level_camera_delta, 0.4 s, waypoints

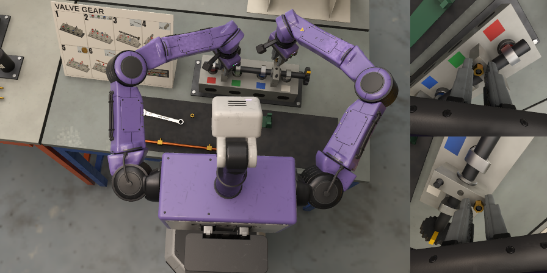R 258 1289 704, 0 100 0, -58 0 81, 20. L 72 1288 666, 0 100 0, -55 0 84, 20. Base. Camera 1448, 0 95 31, 100 0 0

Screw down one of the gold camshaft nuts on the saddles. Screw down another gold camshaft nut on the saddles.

R500500500500481500500 L504503494498483500500 B500500501
